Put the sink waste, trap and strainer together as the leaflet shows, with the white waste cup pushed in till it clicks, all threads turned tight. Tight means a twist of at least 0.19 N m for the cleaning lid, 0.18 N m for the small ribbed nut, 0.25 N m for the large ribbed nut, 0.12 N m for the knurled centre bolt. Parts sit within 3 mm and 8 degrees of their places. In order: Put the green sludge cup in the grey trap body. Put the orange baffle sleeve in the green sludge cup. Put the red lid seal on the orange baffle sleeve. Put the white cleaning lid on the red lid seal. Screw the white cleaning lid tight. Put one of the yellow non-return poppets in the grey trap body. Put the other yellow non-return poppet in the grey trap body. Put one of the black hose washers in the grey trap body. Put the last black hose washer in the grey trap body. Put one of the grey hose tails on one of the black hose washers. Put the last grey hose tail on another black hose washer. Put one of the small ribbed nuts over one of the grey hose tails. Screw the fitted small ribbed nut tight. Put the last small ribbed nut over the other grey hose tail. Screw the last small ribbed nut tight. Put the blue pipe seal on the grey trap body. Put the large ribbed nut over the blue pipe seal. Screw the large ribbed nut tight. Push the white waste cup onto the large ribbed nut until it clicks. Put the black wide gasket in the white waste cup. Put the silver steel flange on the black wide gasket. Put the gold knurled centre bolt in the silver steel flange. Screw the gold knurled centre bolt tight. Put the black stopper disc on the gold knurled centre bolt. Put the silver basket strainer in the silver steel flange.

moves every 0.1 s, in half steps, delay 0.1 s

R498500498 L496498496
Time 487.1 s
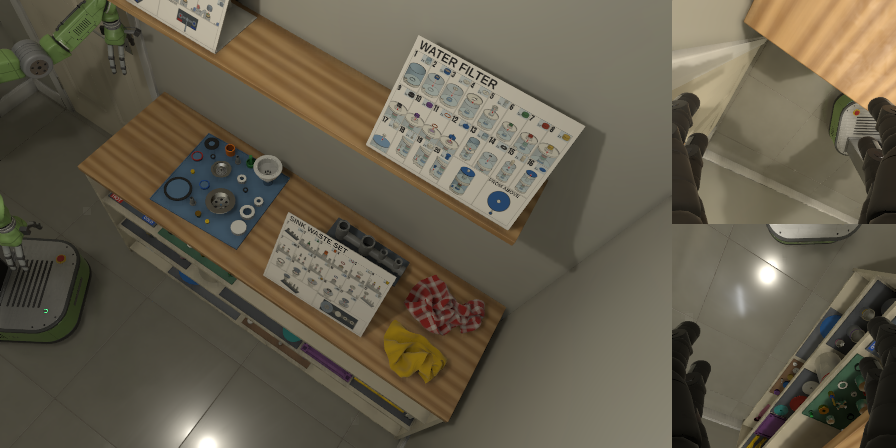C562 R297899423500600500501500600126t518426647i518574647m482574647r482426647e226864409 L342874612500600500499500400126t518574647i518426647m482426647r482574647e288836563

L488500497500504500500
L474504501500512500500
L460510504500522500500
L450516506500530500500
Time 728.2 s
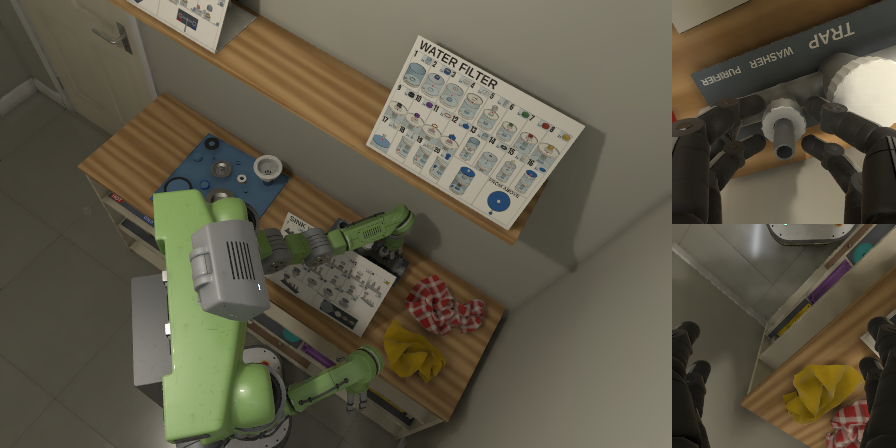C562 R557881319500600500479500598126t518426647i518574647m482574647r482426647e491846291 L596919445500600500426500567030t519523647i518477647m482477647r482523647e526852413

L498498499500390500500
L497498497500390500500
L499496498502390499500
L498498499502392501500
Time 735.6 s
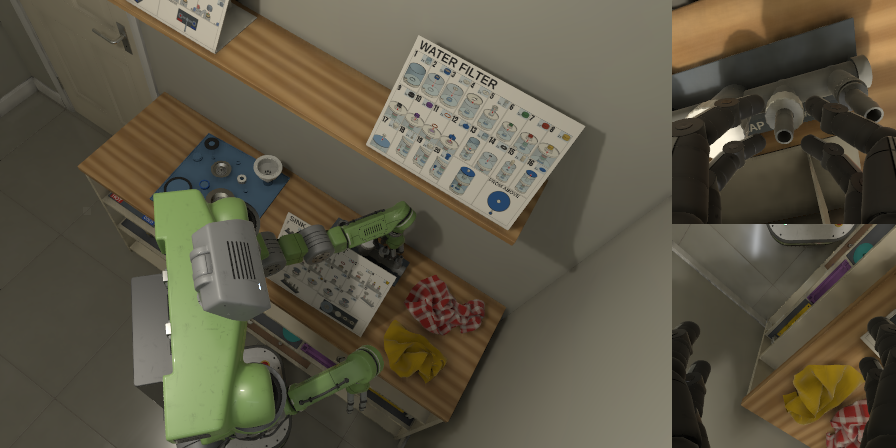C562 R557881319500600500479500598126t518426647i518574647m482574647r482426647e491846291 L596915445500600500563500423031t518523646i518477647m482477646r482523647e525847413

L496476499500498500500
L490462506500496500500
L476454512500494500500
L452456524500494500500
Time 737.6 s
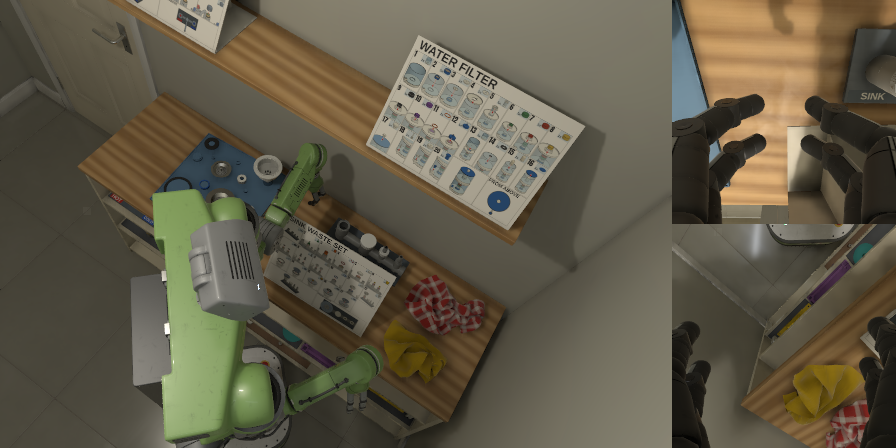C562 R557881319500600500479500598126t518426647i518574647m482574647r482426647e491846291 L517901491501600500584499446031t518523646i518477647m482477646r482523647e486851421

L427502538501494502500
L442500530502494501500
L457500521
L474498514
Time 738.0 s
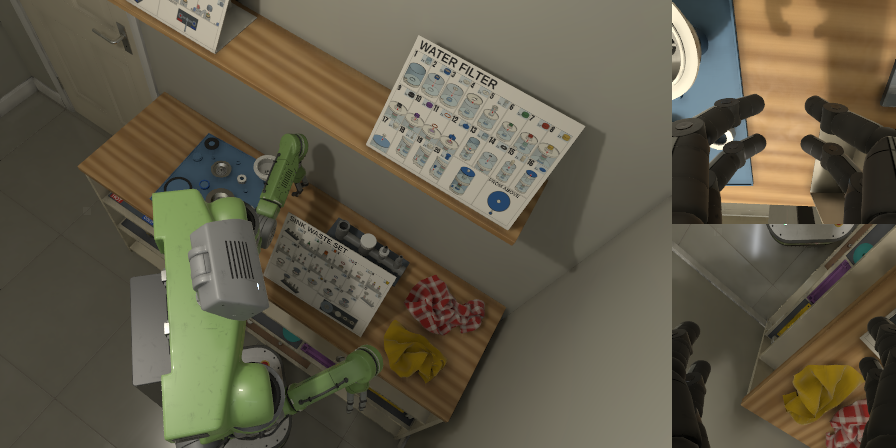C562 R557881319500600500479500598126t518426647i518574647m482574647r482426647e491846291 L505902498501600500586499450031t518523646i518477647m482477646r482523647e482851425

L489498503
hold
hold
hold
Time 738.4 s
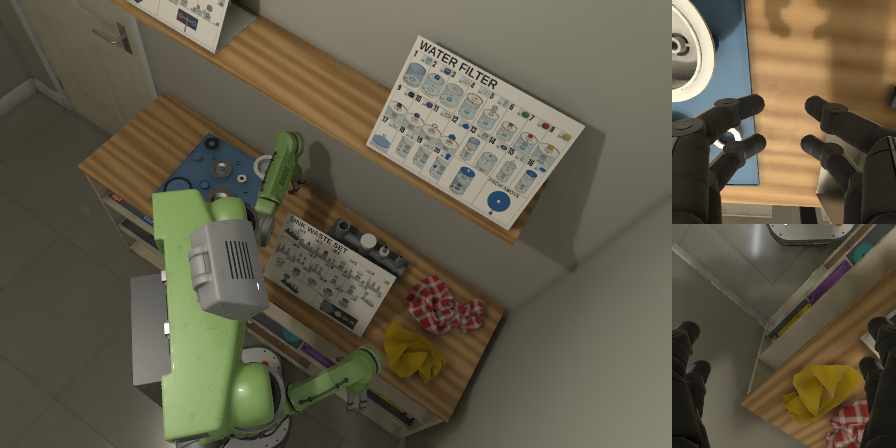C562 R557881319500600500479500598126t518426647i518574647m482574647r482426647e491846291 L503902499500600500586500450031t518523646i518477647m482477646r482523647e482851425

R499504498 L499502498500498500500
R499518498e500518500 L499516498e500518500
R499534498e500534500 L499532498e500534500
R499546498e500546500 L499546498e500544500
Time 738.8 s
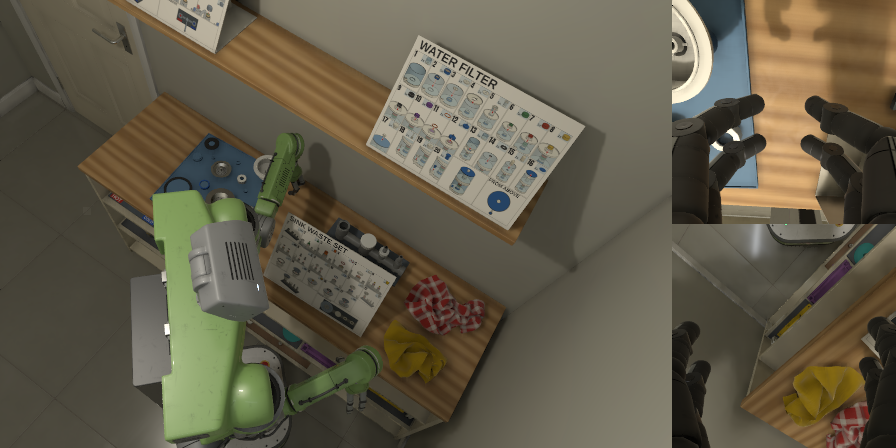C562 R557885319500600500479500598126t518426647i518574647m482574647r482426647e491850291 L503906499500600500587500451031t518523646i518477647m482477646r482523647e482854425

R499548498e500548500 L499546498e500546500
R499544498e500544500 L499542498e500546500
R499530498e500534500 L499530498e500538500
hold
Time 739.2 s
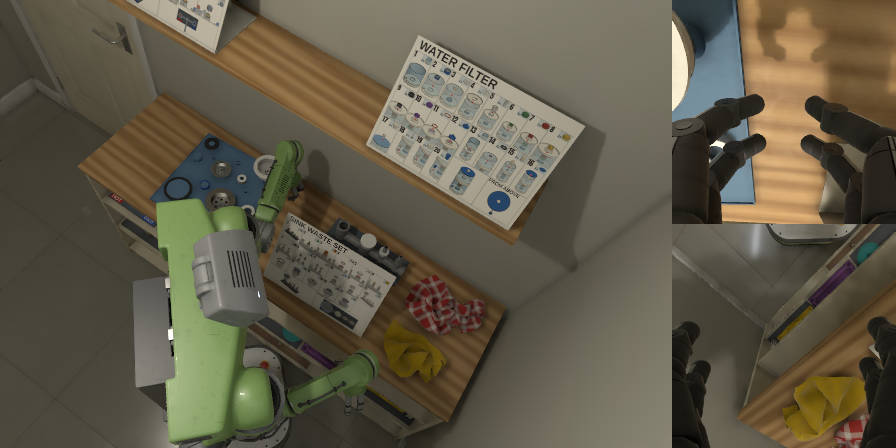C562 R557894319500600500479500598126t518426647i518574647m482574647r482426647e491858291 L503915499500600500587500451031t518523646i518477647m482477646r482523647e482862425

R497502497
hold
hold
hold
L493492502500492500500t500503500i500497500m500497500r500503500
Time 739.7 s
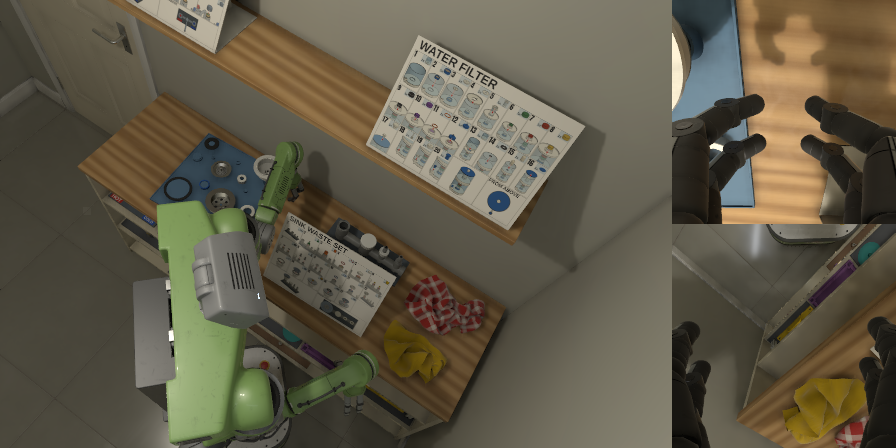C562 R557895319500600500479500598126t518426647i518574647m482574647r482426647e491860291 L503915499500600500587500451031t518523646i518477647m482477646r482523647e482864426

L486482505500482500500t500508500i500492500m500492500r500508500
L476472510500470500500t500507500
L467466514502462501500i500495500
L457462521502450501500
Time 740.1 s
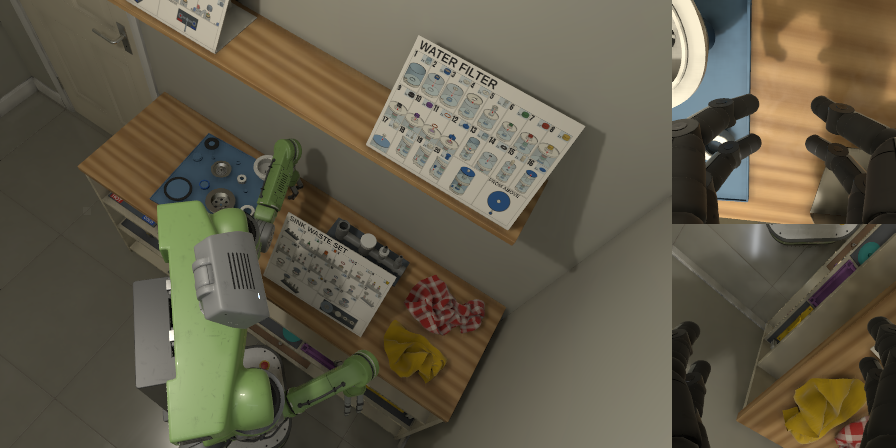C562 R557895319500600500479500598126t518426647i518574647m482574647r482426647e491860291 L500912501500600500594500465044t518530647i518470647m482471647r482529647e480862427

L449464528500440500500
L440476531500434500500
L435488534500430500500
L434494536500428500500
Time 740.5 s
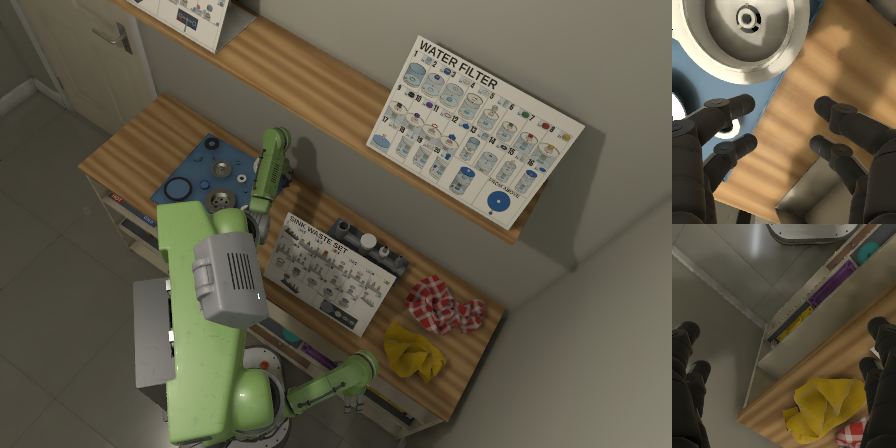C562 R557895319500600500479500598126t518426647i518574647m482574647r482426647e491860291 L489906507500600500600500510045t518531647i518469647m482469647r482531647e477860434

L434496536499428502500
L432500535499428502500
L432500535502428501500
L435502534502428501500
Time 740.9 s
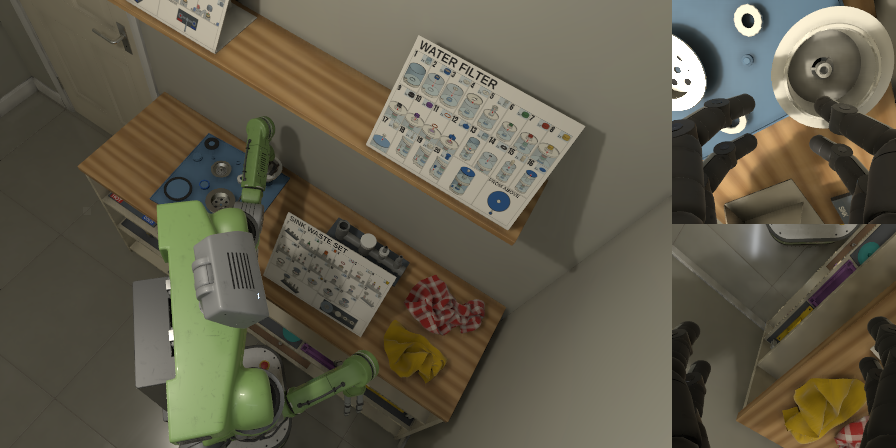C562 R557895319500600500479500598126t518426647i518574647m482574647r482426647e491860291 L475906515500600499580501559045t518531647i518469647m482469647r482531647e471859441

L435508534502428501500
L439520533502428501500
L447534527502430501500
L464552517501432502500
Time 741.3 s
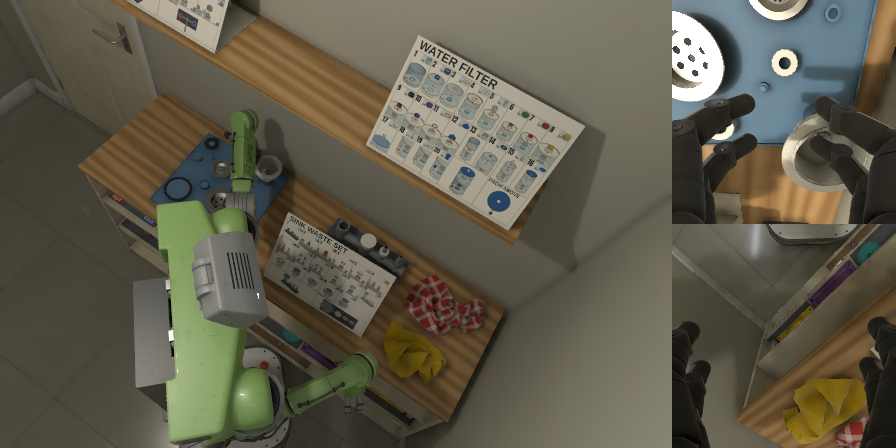C562 R557895319500600500479500598126t518426647i518574647m482574647r482426647e491860291 L462909523500600499539501592045t518531647i518469647m482469647r482531647e466858448

L481566507501436502500
L494568500502446501500
L499564498504456501500
L501554498504466501500
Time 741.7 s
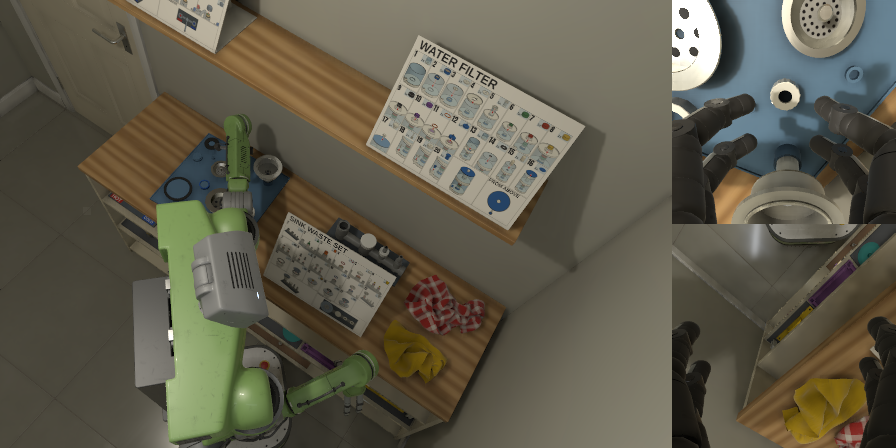C562 R557895319500600500479500598126t518426647i518574647m482574647r482426647e491860291 L458923525500600499496501600046t518531647i518469647m482469647r482531647e465862449

L501544498502476501500
L501530498
L501520496
L501508498502500501500
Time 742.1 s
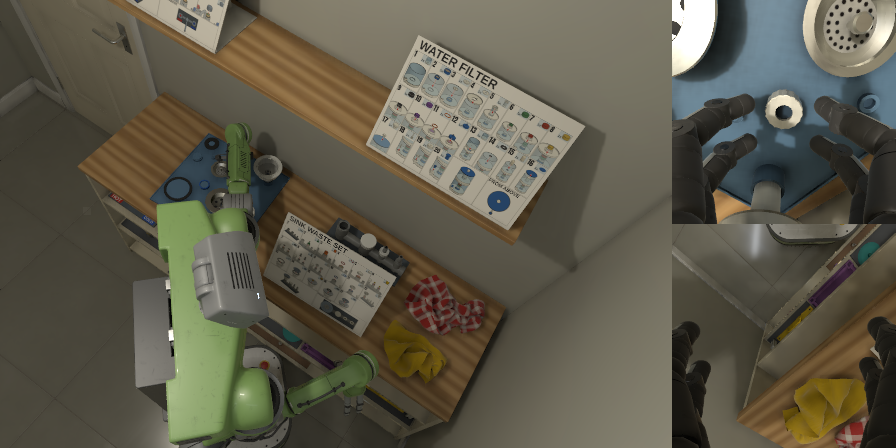C562 R557895319500600500479500598126t518426647i518574647m482574647r482426647e491860291 L458932525500600499481501598046t518531647i518469647m482469647r482531647e465864449

hold
hold
hold
L499508498501500498500t500495500i500506500m500506500r500494500
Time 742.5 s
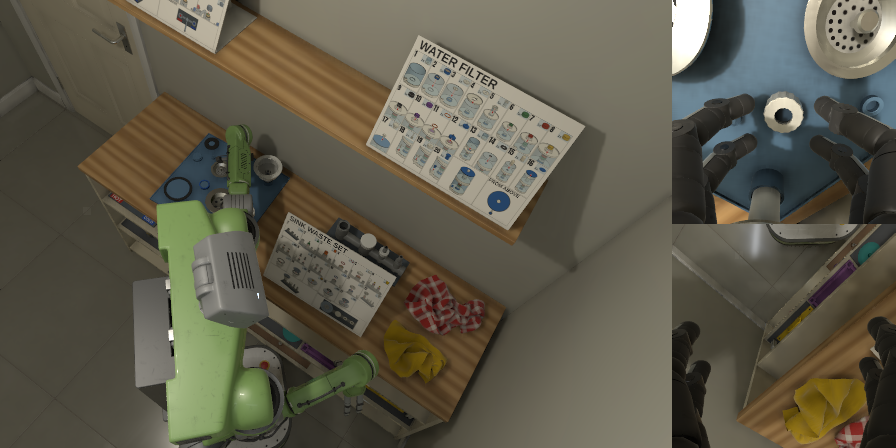C562 R557895319500600500479500598126t518426647i518574647m482574647r482426647e491860291 L458932525499600500481500598046t518531647i518469647m482469647r482531647e465864449

L499518498t500489500i500511500m500511500r500489500
L499520498t500488500i500512500m500512500r500488500
L499518498t500488500i500512500m500512500r500488500
L499512496t500497499i500505498m500505498r500495498
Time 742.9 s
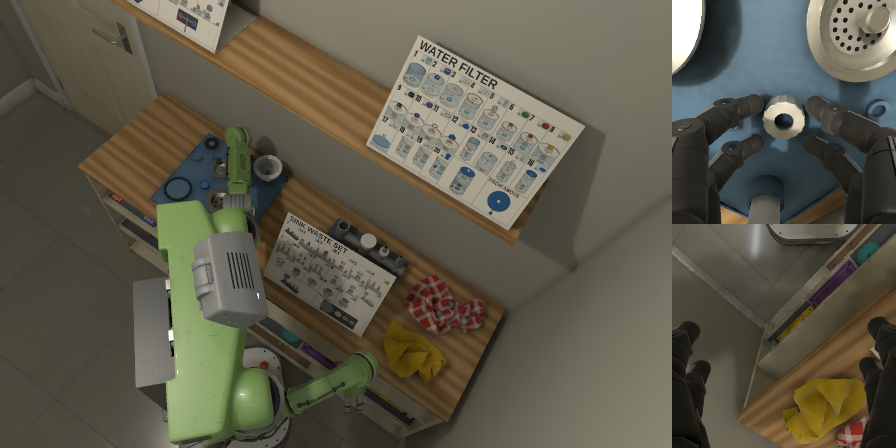C562 R557895319500600500479500598126t518426647i518574647m482574647r482426647e491860291 L458936525500600500481500598025t518520647i518479647m482479647r482521647e465864449

L499506496t500491497i500514495m500513495r500486495
Lt500486494i500521491m500521491r500479491
Lt500482492i500524489m500524489r500475489
Lt500484493i500522490m500522490
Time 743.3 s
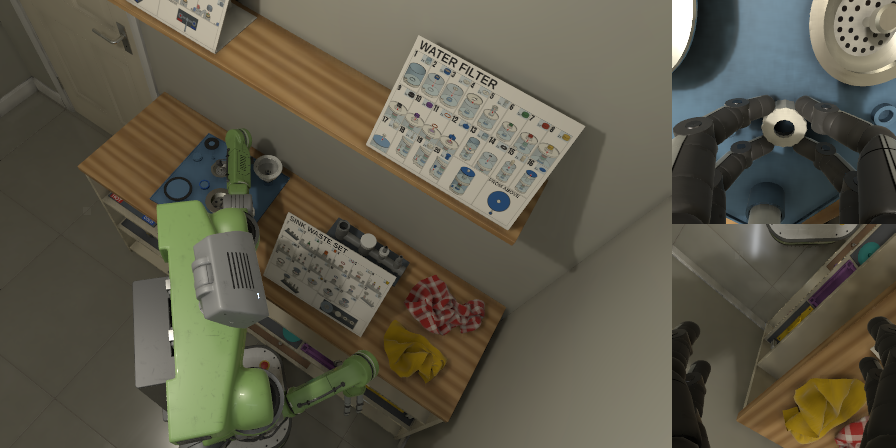C562 R557895319500600500479500598126t518426647i518574647m482574647r482426647e491860291 L458938525500600500481500598012t519515645i518486645m482486645r482515645e465864449

Li500521491
L499496498i500522490m500522490
L499488498i500521490
L499478498
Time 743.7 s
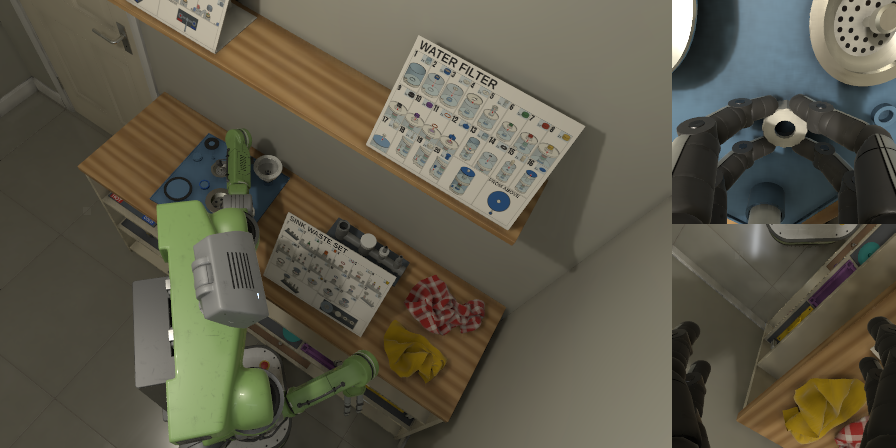C562 R557895319500600500479500598126t518426647i518574647m482574647r482426647e491860291 L458937525500600500481500598007t520511644i518488645m482486645r482515645e465864449

L499462498
L501446498
L501426498500496500500
L506412493498490499500
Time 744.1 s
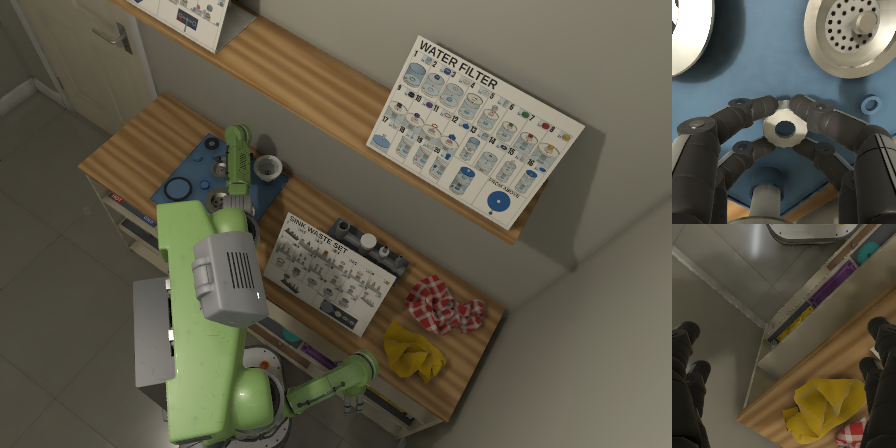C562 R557895319500600500479500598126t518426647i518574647m482574647r482426647e491860291 L458928525500600500481500598007t520511644i518488645m482486645r482515645e465864448

L518402486498484499500
L535404476498480499500
L559420464498474499500
L577438453498470499500
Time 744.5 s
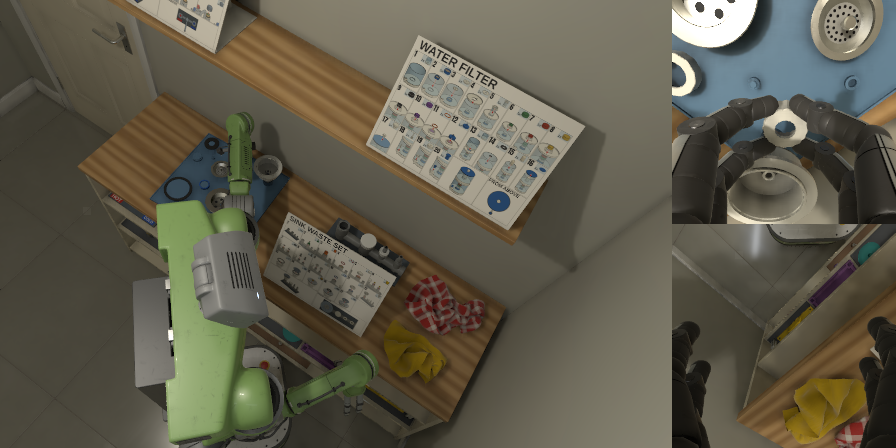C562 R557895319500600500479500598126t518426647i518574647m482574647r482426647e491860291 L463909522500600501469499595007t520511644i518488645m482486645r482515645e468862445

L589450448498466499500
L591456446498464499500
L592460444498464499500
L592462444496464499500
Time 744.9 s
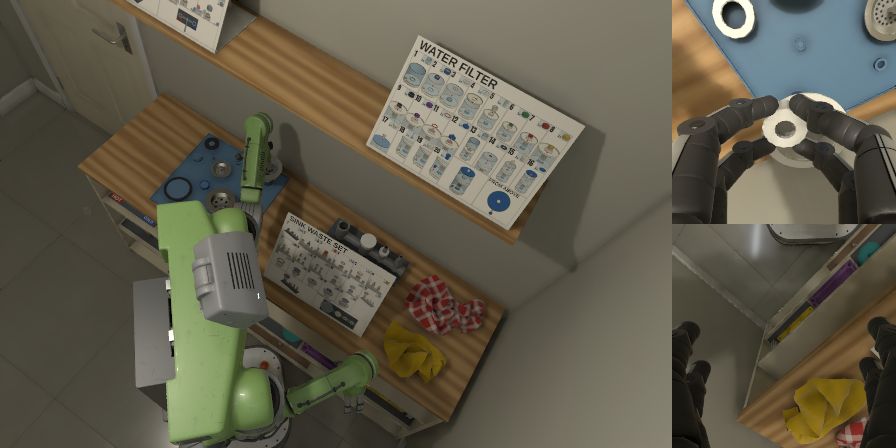C562 R557895319500600500479500598126t518426647i518574647m482574647r482426647e491860291 L482898511500600501446499584007t520511644i518488645m482486645r482515645e476862437

L592468444496464499500
L594476443498464499500
L597484441498464499500
L597492439498462499500
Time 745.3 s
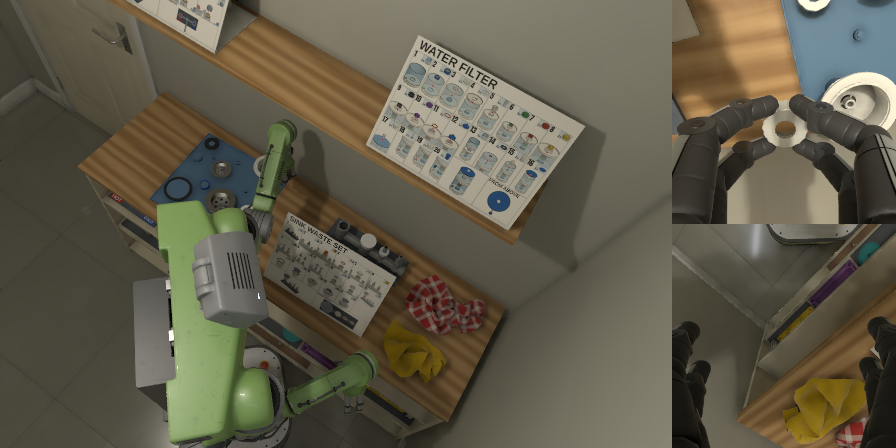C562 R557895319500600500479500598126t518426647i518574647m482574647r482426647e491860291 L502892499500600501426499567007t520511644i518488645m482486645r482515645e483858429

L597496439498462499500
L597496441499464498500
L597496441499464498500
L595498439498464499500
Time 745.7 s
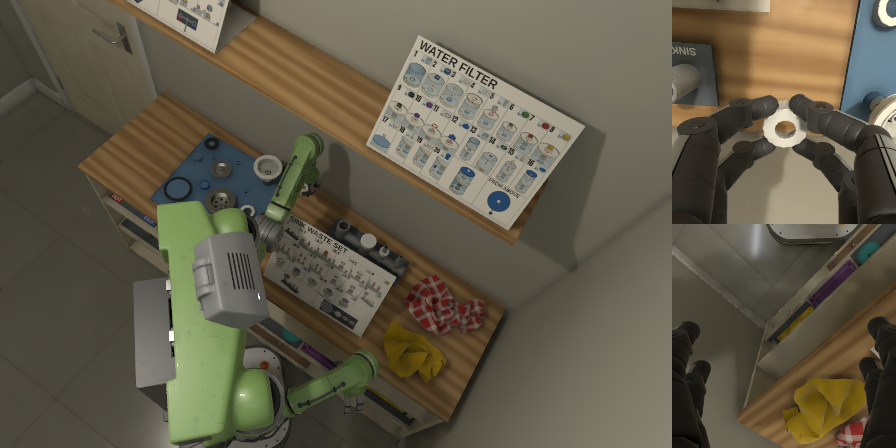C562 R557895319500600500479500598126t518426647i518574647m482574647r482426647e491860291 L523891487500600501410500544007t520511644i518488645m482486645r482515645e490857423

L595498441498464499500
L595498441501464498500
L595500441501464498500
L595500441501464498500
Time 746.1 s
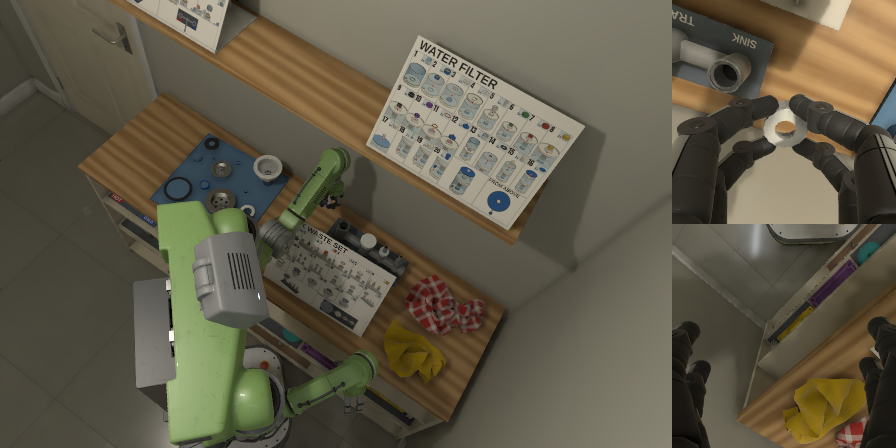C562 R557895319500600500479500598126t518426647i518574647m482574647r482426647e491860291 L544892475499600500402499519007t520511644i518488645m482486645r482515645e499857419

L595500441501464498500
L595502441501464498500
L595502441499464498500
L594502443499464498500
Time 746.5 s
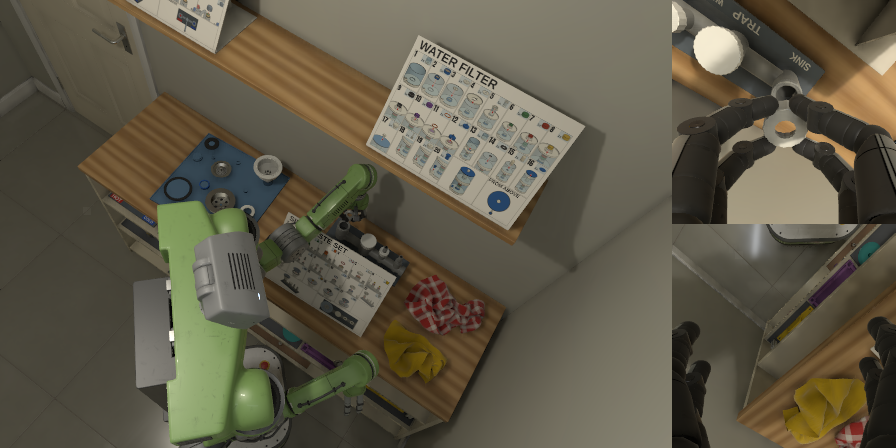C562 R557895319500600500479500598126t518426647i518574647m482574647r482426647e491860291 L565892463499600500400499492007t520511644i518488645m482486645r482515645e510857417

L594504443501464498500
L594510443501464496500
L592520442501464496500
L590528444501464498500
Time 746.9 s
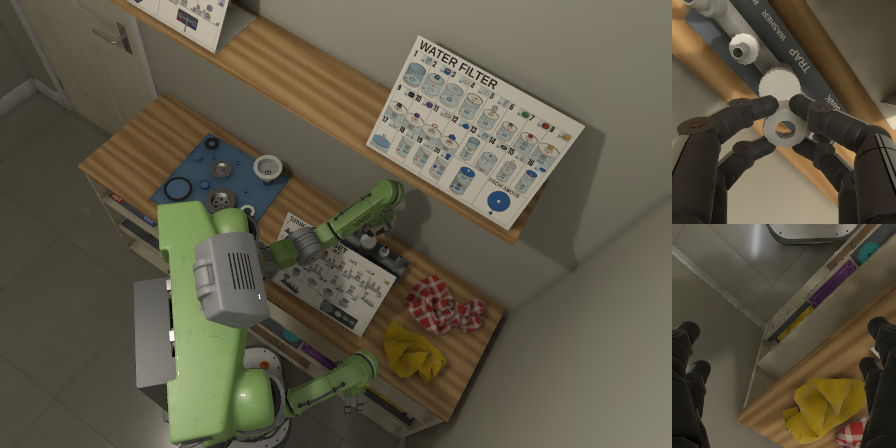C562 R557895319500600500479500598126t518426647i518574647m482574647r482426647e491860291 L586895451499600500406499466007t520511644i518488645m482486645r482515645e524859415

L585530448501464498500
L577530455501468496500
L562526461501472496500
L548522469501478496500
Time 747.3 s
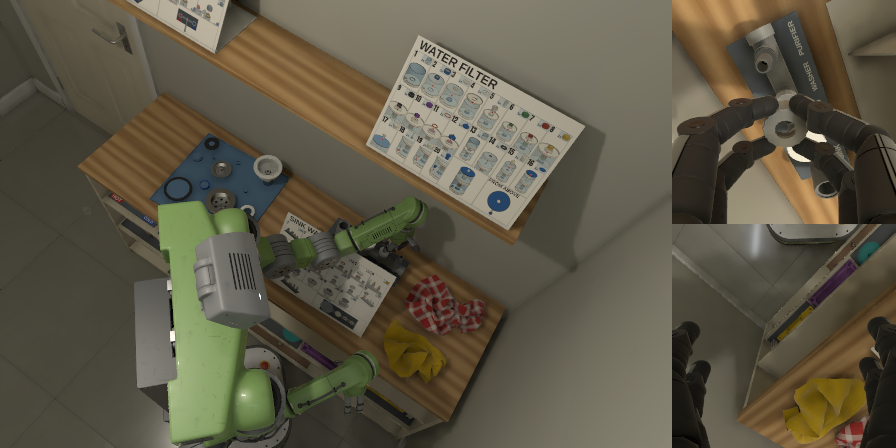C562 R557895319500600500479500598126t518426647i518574647m482574647r482426647e490860291 L602901441498600500416499446007t520511644i518488645m482486645r482515645e533858413

L530518481501484496500
L515514492499488496500
L503508497
L498502499501498498500
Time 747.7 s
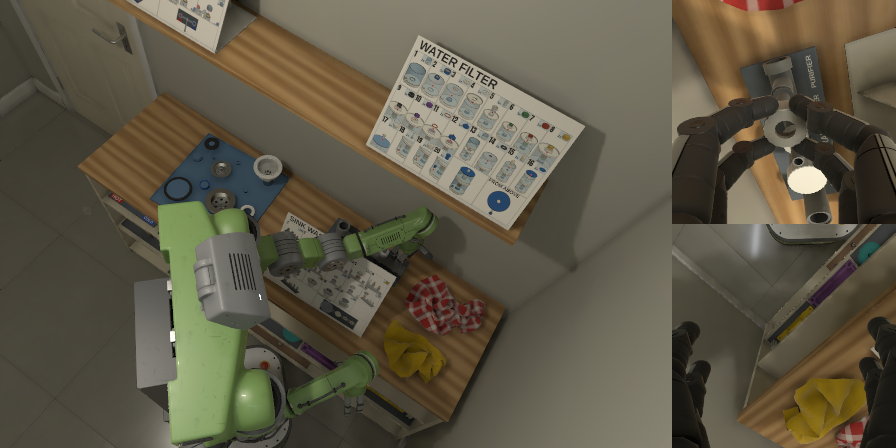C562 R557895319500600500479500598126t518426647i518574647m482574647r482426647e490860291 L609905436499600500424499435007t520511644i518488645m482486645r482515645e538854411

hold
L498498499501500498500
hold
Le501480502
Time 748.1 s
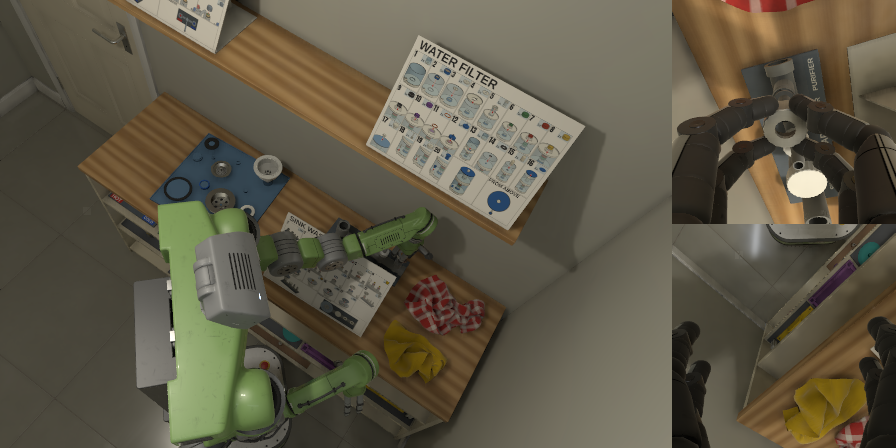C562 R557895319500600500479500598126t518426647i518574647m482574647r482426647e490860291 L610906436500600500424500434007t520511644i518488645m482486645r482515645e537855411

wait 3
L496496499
Le501480502
hold
hold
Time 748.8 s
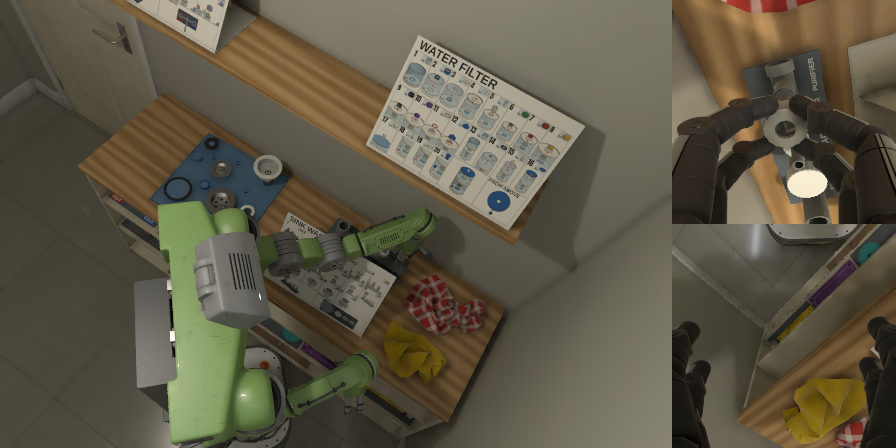C562 R557895319500600500479500598126t518426647i518574647m482574647r482426647e490860291 L609905436500600500425500434007t520511644i518488645m482486645r482515645e537855411

R499498498 L498500499
R499490498e504492501 Le502488501
R498482499e504482501 Le500482500
R498474499e502474501 L496498499e500476500
R496468499e502468501 Le500472500
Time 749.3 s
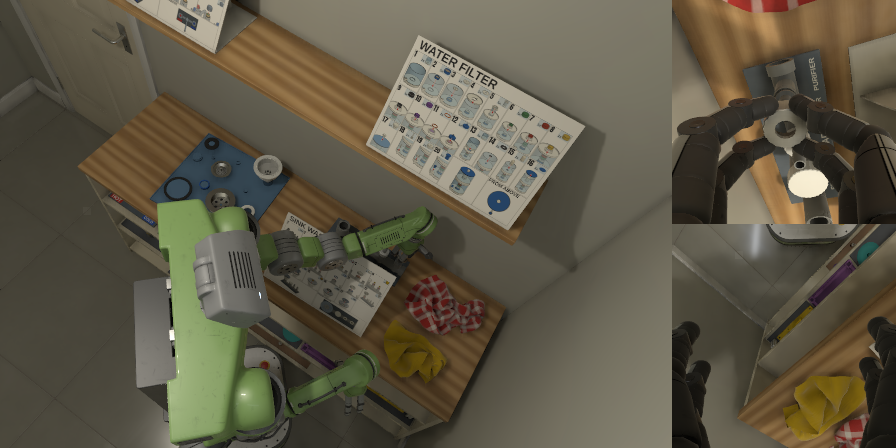C562 R557891319500600500479500598126t518426647i518574647m482574647r482426647e490856291 L610906437500600500424500434007t520511644i518488645m482486645r482515645e537852411

R498462499e504464501 Le500466500
R498462499e504464501 Le500466500
R499466498e502466501 L496498499500500500500e500466500
R499470498e502470501 Le502470501
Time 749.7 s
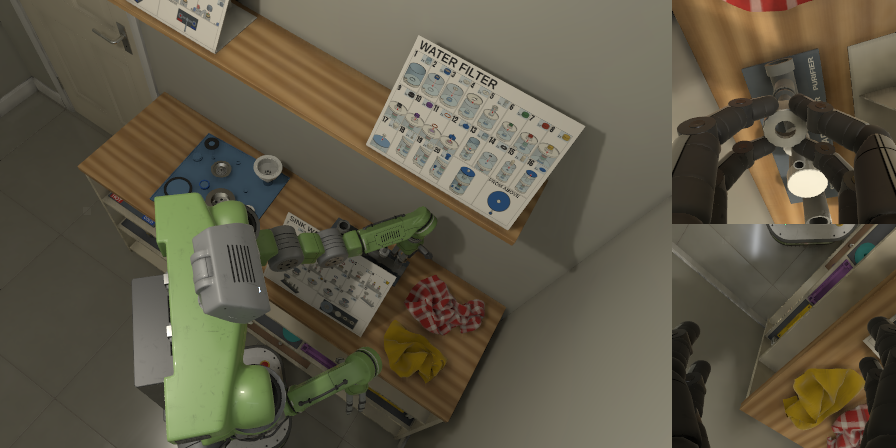C562 R557884319500600500479500598126t518426647i518574647m482574647r482426647e490848291 L609906437500600500424500434007t520511644i518488645m482486645r482515645e536845411

R498474499e502474501 L499496498e502474501
R498482499e502484501 L499496498e502482501
R496490499
hold
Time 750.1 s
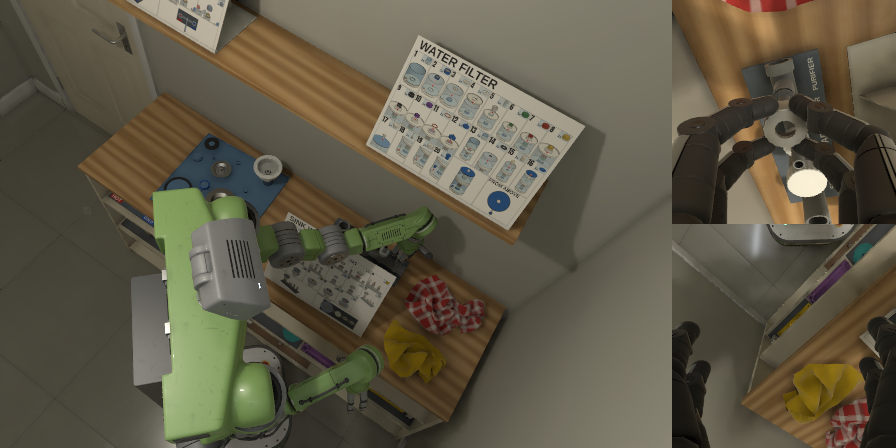C562 R557880319500600500480500598126t518426647i518574647m482574647r482426647e490845291 L609906437500600500425500434007t520511644i518488645m482486645r482515645e536841411

hold
hold
L498504499
L498510499
L499516498
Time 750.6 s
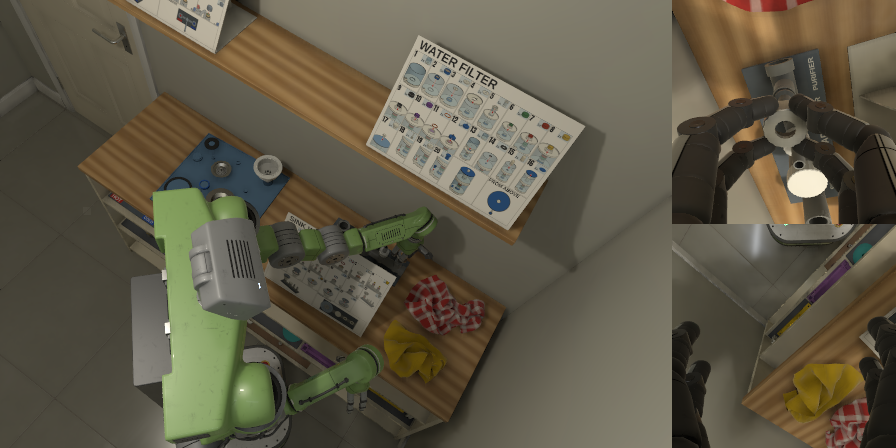C562 R557880319500600500479500598126t518426647i518574647m482574647r482426647e490845291 L610906437500600500425500434007t520511644i518488645m482486645r482515645e536841411

L497524497
L496530499
L498536499
L498534499
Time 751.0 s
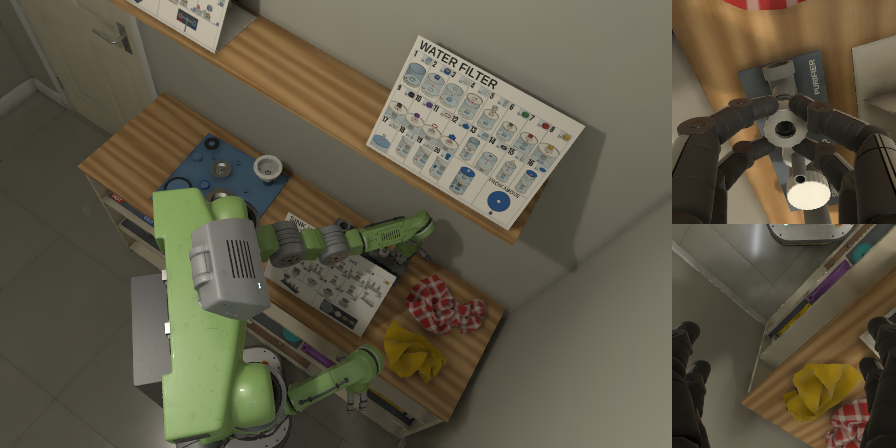C562 R557880319500600500479500598126t518426647i518574647m482574647r482426647e490845291 L610912437500600500425500434007t520511644i518488645m482486645r482515645e537840411

L497528497501500498500
L497518497
L496512499501502498500
L498504499500514500500
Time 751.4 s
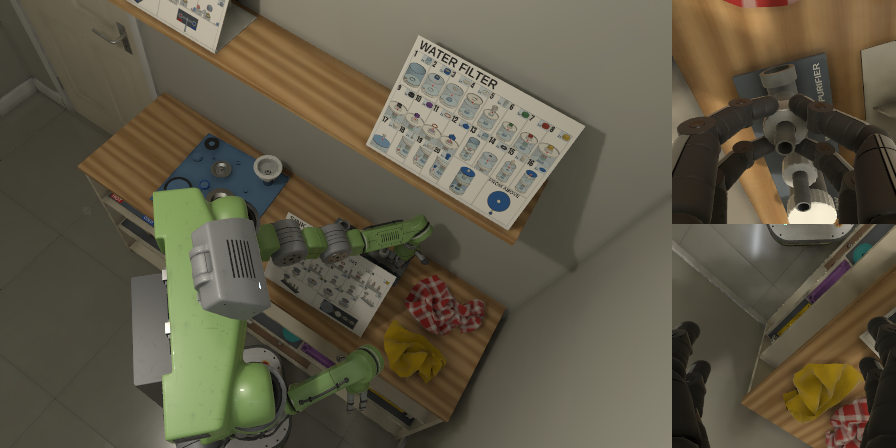C562 R557880319500600500479500598126t518426647i518574647m482574647r482426647e490845291 L610918437500600500424500434007t520510644i518488645m482486645r482515645e538839411

L496500499500528500500
L497498497500550500500
L497500497500572500500
L497500497500592500500
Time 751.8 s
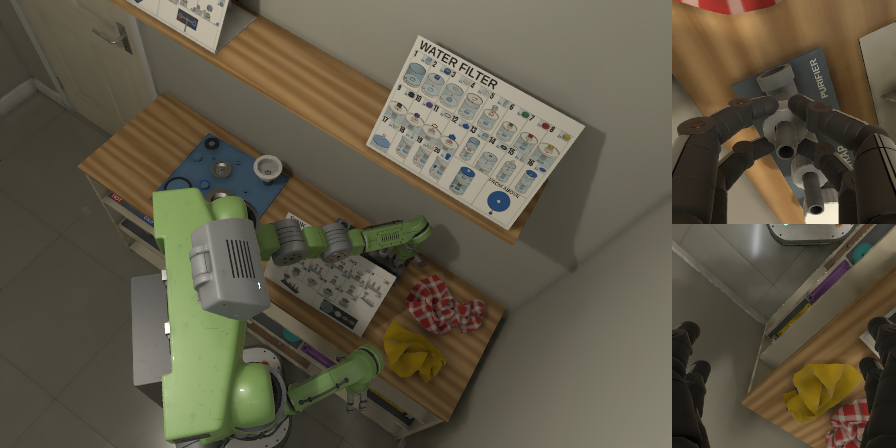C562 R557880319500600500479500598126t518426647i518574647m482574647r482426647e490845291 L610919437500600500409500458006t520510644i518488645m482486645r482515645e538838411

L497498497500604500500
L496500499498608499500
L496500499498610499500
L496498499500610500500
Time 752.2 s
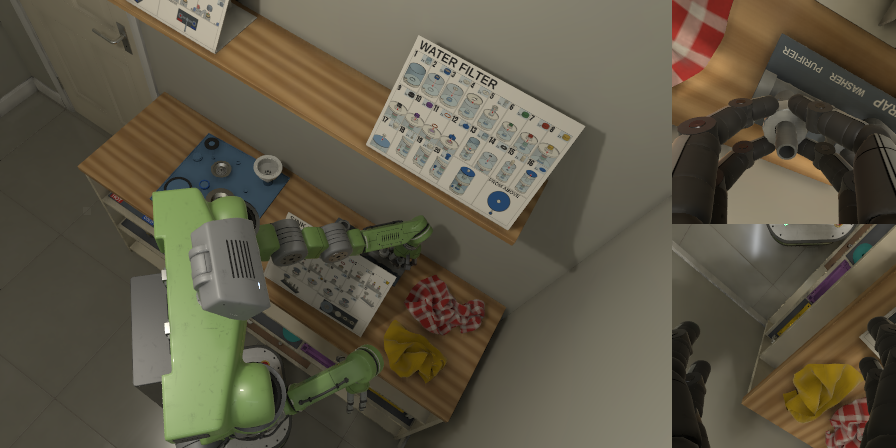C562 R557880319500600500479500598126t518426647i518574647m482574647r482426647e490845291 L610919436500600500405500532006t520510644i518488645m482486645r482515645e538838411

L496498499500610500500
L496500499500610500500
L496498499500610500500
L496498499500610500500
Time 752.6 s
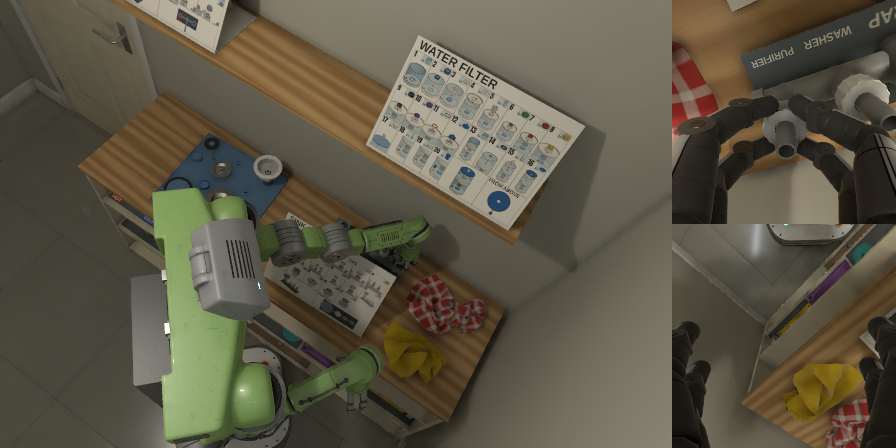C562 R557880319500600500479500598126t518426647i518574647m482574647r482426647e490845291 L609919436500600500458500591006t520510644i518488645m482486645r482515645e538839411

L496498499500610500500
L496498499500610500500
L498498499500610500500
L498498499500610500500
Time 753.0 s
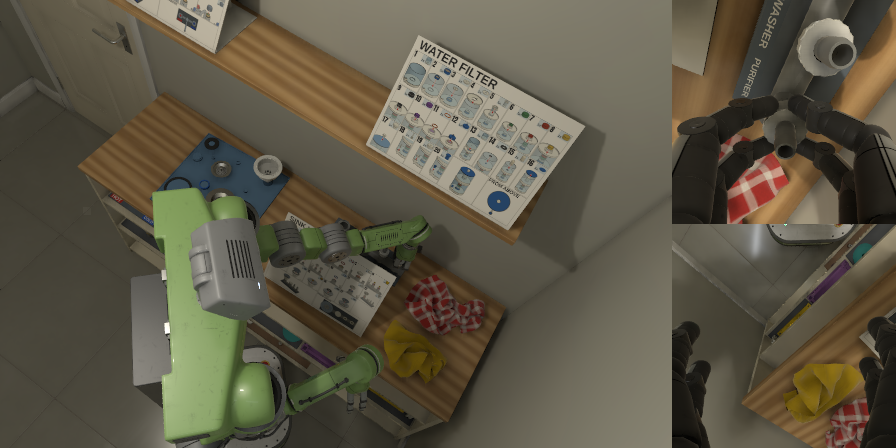C562 R557880319500600500479500598126t518426647i518574647m482574647r482426647e490845291 L609919436500600500537500593006t520510644i518488645m482486645r482515645e538839411

L498498499500612500500
L498498499500612500500
L498498499500610500500
L498498499502610501500
